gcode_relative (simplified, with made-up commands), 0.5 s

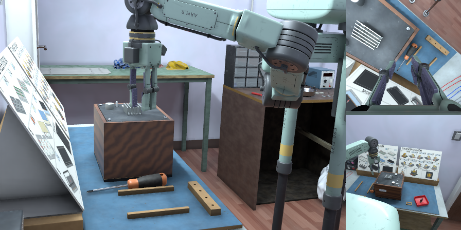R 680 112 225, 0 0 -100, -60 80 0, 39. Base. Camera 868 1120 441, -25 -94 -24, -97 25 4

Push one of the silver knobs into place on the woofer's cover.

G91 G1 X43.0 Y-112.8 Z0.6 A0.3 B-0.1 C37.8 S39.1
